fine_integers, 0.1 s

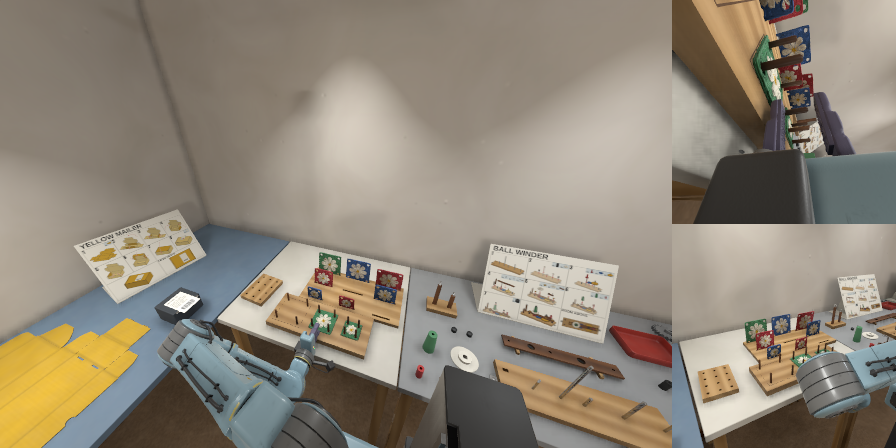R 220 -374 44, -1 -100 0, 0 0 100, 30. Base. Camera -29 100 817, 30 -82 -50, -94 -34 0
21998,-37380,4429,15758,-106,-43,3000,0,0,0

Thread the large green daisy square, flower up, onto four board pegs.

22094,-36535,6042,16616,-1655,257,3000,8,0,-2
